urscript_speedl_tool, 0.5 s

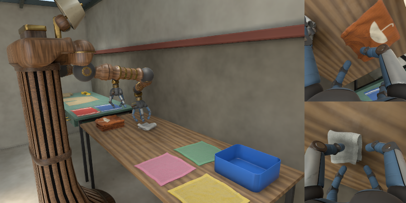R -113 567 1815, 12 99 -8, -19 11 98, 88, tips 0 -54 179, 53 0 179, 0 53 179, -54 0 179. L -352 451 1883, 0 100 0, -77 0 -64, 45, tips 0 32 179, 146 0 158, 0 -32 179, -146 0 157. Base. Camera 649, -1 22 98, 100 4 0

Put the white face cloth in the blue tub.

speedl(in_tool([0.003, 0.003, 0.027, 0.01, 0.01, 0.03]), a=5) # right
rq_move(162) # right
set_thumb([0.000, 0.013, 0.000]) # right
set_index([-0.012, 0.000, 0.000]) # right
set_middle([0.000, -0.012, 0.000]) # right
set_ring([0.011, 0.000, 0.000]) # right
speedl(in_tool([0.000, 0.000, 0.000, 0.00, 0.00, 0.00]), a=5) # left
rq_move(197) # left
set_thumb([0.000, 0.000, 0.000]) # left
set_index([0.000, 0.000, 0.000]) # left
set_middle([0.000, 0.000, 0.000]) # left
set_ring([0.000, 0.000, 0.000]) # left
set_base([0.000, 0.000, 0.000])
